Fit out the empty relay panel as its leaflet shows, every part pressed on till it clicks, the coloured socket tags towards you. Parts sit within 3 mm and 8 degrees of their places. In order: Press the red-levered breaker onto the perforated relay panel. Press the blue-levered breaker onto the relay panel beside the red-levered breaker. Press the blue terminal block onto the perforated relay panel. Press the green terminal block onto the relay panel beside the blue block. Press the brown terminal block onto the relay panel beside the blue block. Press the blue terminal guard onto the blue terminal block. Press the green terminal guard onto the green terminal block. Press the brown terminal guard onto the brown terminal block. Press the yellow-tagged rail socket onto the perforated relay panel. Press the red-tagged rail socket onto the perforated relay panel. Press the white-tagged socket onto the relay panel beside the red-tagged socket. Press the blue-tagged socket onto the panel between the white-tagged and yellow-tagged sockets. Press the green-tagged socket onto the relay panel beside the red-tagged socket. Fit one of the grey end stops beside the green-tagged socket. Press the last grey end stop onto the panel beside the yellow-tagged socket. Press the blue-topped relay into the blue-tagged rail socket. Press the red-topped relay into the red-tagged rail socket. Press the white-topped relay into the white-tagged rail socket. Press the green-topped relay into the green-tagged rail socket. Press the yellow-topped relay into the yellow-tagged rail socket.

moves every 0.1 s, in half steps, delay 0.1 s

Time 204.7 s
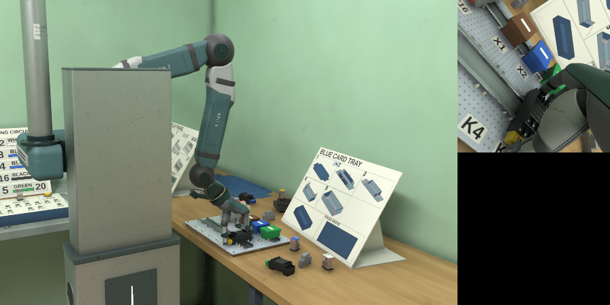C511 R511634591510598483586500551052t515501624i515592625m506545563e493494585

R500504500t501533498i502469498
R500498500t500511501i500489501
R500466500t500499500i500501500
R499428504501502501500t500497500i500503500
R492406520510506501500t500496500i500505500
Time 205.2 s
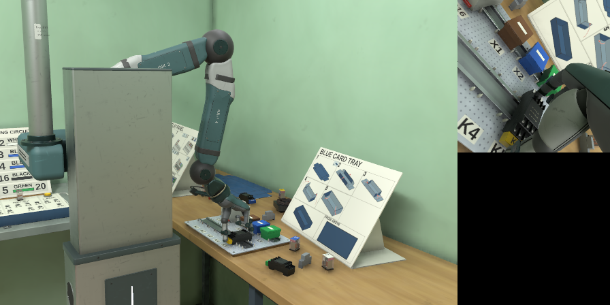C511 R511630591510598483586500551054t515500624i515593626m506545563e492492584

R480412541516508501500t500492500i500508500m500499505
R462438577518502504500m500498507
R449466609521494507500m500498508
R450486627521490507500m500500506
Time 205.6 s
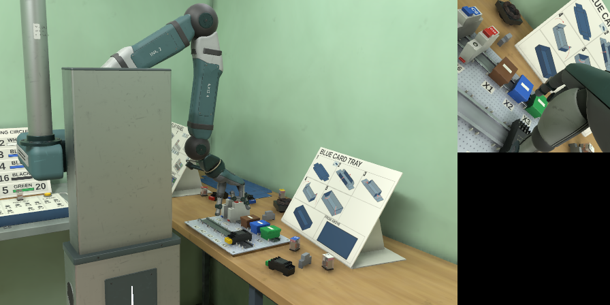C511 R505613603508600495587496548065t515492624i515601625m506543568e481474588

R463498634520486505500m500501504
R480502639517486505500m500501503
R493502643516488507500
R502502646513488507500
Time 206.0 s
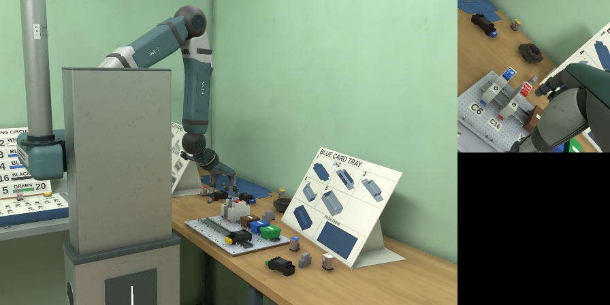C511 R499612632504600509583492555065t515492624i515601625m506543574e472474603

R505502646510490507500
R507500646510490507500
R506500647510490504500
R500504644509492505500
